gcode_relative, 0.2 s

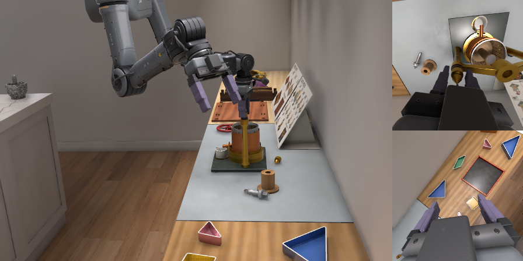R 407 -597 475, 39 -38 -84, -69 -72 0, 94. L 446 78 256, 0 1 -100, 27 96 0, 40. Base. Camera 496 -1702 758, -13 94 -30, 99 12 -5

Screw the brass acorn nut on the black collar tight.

T2 G91 G1 X0.0 Y0.0 Z0.0 A0.0 B0.0 C0.0 S0.2
